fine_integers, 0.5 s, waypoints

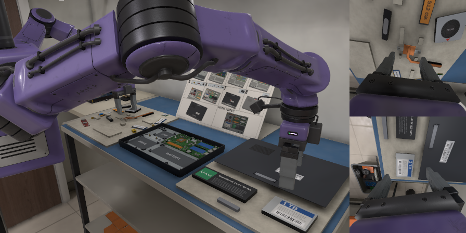R 555 -407 116, 0 0 -100, 87 50 0, 94. L 455 393 54, 2 -12 -99, 98 22 0, 66. Base. Camera 94 -742 445, 44 83 -35, 87 -48 -4
55546,-40700,11624,15709,27197,-64,9400,45470,39348,5383,19056,23791,-1193,6633,0,0,0

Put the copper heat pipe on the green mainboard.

55526,-40711,11630,15627,27193,8,9400,45432,39419,5040,19055,23810,-1155,2632,22,3,6
